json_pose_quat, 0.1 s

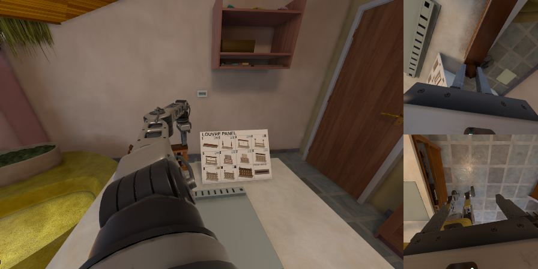R 321 -219 411, 0 0 -100, 0 -100 0, 110. L 196 780 218, 0 0 -100, -10 99 0, 23. Base. Head 71 25. Camera 70 87 587, 29 86 -42, 95 -32 0
{"right": {"position": [0.321, -0.219, 0.411], "rotation": [0.001, -1.000, 0.000, 0.000], "gripper": 0.110}, "left": {"position": [0.196, 0.780, 0.218], "rotation": [0.001, -0.052, 0.999, 0.001], "gripper": 0.023}, "base": [0.000, 0.000, 0.000], "head": [1.241, 0.435]}

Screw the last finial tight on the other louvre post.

{"left": {"rotation": [0.001, 0.192, 0.981, 0.000], "gripper": 0.017}, "head": [1.240, 0.435]}
